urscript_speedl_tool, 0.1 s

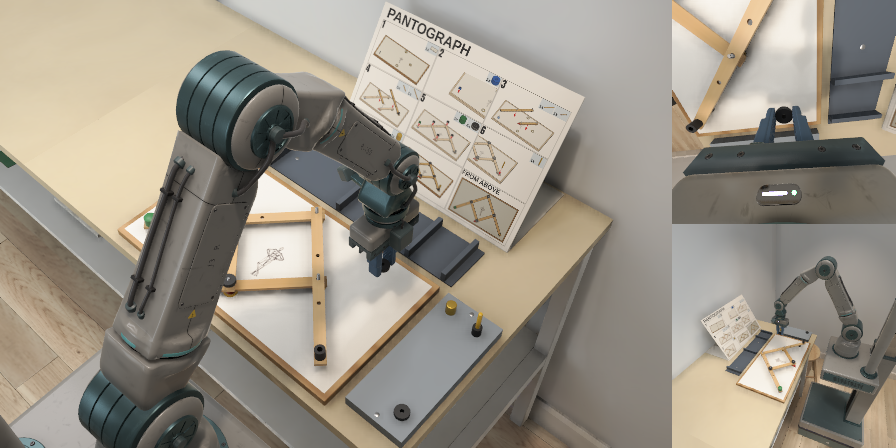R 59 963 751, -1 100 0, 70 1 71, 23. Camera 1853, -1 76 65, 100 2 0

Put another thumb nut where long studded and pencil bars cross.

speedl(in_tool([0.178, 0.089, 0.000, 0.03, -0.02, -2.10]), a=5)
rq_move(226)
